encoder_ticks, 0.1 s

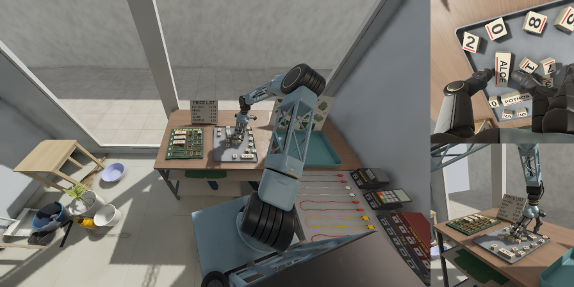R joints 42 60 32 87 -39 47 -141, 757 -265 44, -3 2 -100, -84 55 3, 39, tips 0 -32 176, 30 125 157, 0 30 178, -30 122 160. Torso joints 563. Camera 13 181 909, 60 -18 -78, -29 -96 0
2523,2732,2416,3032,1603,2584,443,39,0,-32,176,30,125,157,0,30,178,-30,122,160,563

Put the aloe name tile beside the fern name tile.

2520,2739,2412,3032,1600,2576,448,31,0,-29,176,30,124,158,0,26,178,-30,124,157,563
